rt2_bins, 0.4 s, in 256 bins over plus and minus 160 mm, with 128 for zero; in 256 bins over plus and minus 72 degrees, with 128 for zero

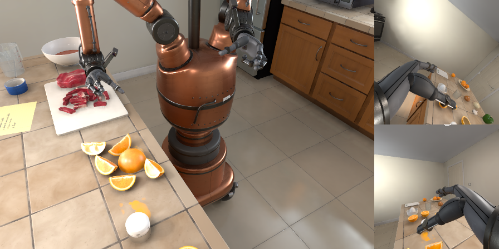R 294 -466 267, 86 36 -36, 51 -70 50, 81, tips 13 -11 103, 20 89 104, 5 90 105, -9 34 56. L 513 -177 397, 41 -90 -15, -90 -42 5, 81, tips 13 11 103, 20 -89 104, 5 -89 105, -9 -34 56. Camera 999 -594 694, -68 37 -63, 48 88 0

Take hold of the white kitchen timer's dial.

0 182 116 133 105 153 122 0 128 128 128 128 128 128 128 128 128 128 128 128 139 82 98 143 130 116 0 128 128 128 128 128 128 128 128 128 128 128 128
